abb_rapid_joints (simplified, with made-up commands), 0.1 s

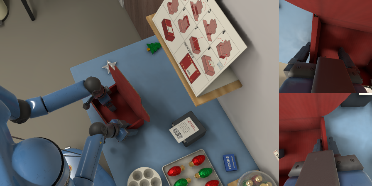R joints -35 -12 94 -39 -61 52, 436 -114 31, 63 -23 -74, -14 -97 19, 28. L joints -20 1 88 0 -78 10, 453 84 16, 18 -5 -98, -16 -99 3, 93. Torso joints 775. Base. Camera 148 -521 1479, 28 32 -90, 71 -70 -3
T_ROB_R: MoveAbsJ [-34.8,-12.2,94.0,-38.5,-61.3,51.7], v10, fine, tool0;
T_ROB_R: g_MoveTo 27.5;
T_ROB_L: MoveAbsJ [-19.5,0.7,88.0,-0.4,-78.1,10.4], v10, fine, tool0;
T_ROB_L: g_MoveTo 93.4;
Set_torso [775.4];
Set_base [0.0,0.0,0.0];

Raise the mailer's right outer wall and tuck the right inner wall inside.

T_ROB_R: MoveAbsJ [-35.7,-11.1,88.9,-44.1,-60.0,56.8], v300, fine, tool0;
T_ROB_R: g_MoveTo 24.2;
T_ROB_L: MoveAbsJ [-20.1,1.2,85.4,-1.9,-77.1,10.9], v150, fine, tool0;
T_ROB_L: g_MoveTo 93.5;
Set_torso [772.7];
Set_base [-0.1,0.2,0.0];
